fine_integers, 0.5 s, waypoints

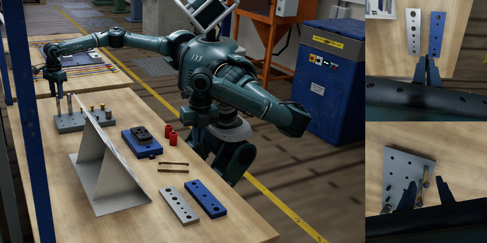R 588 -405 141, 0 -1 -100, 49 -87 0, 40. L 287 400 240, -1 -1 -100, -99 16 0, 5. Base. Camera 800 1300 809, -41 -80 -43, -90 44 4
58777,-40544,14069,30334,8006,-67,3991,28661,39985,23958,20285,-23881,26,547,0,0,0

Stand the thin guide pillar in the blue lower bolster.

58777,-40544,11869,30406,8027,33,3991,28648,39971,23966,20219,-23941,-2,0,-8,34,0
